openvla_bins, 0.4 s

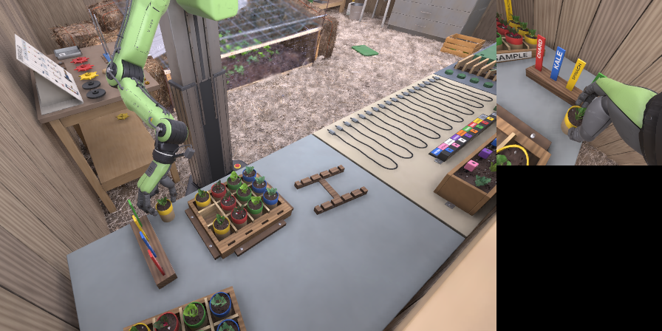R -255 116 753, 13 79 60, -74 47 -48, 49, tips 15 16 124, 24 80 125, 6 80 125, -10 40 65. Base. Camera 1485, -2 -72 -69

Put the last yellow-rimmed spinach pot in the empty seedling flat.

128 129 129 127 127 126 141 128 130 128 128 127 128 128 127 128 129 128 129 128 128 128
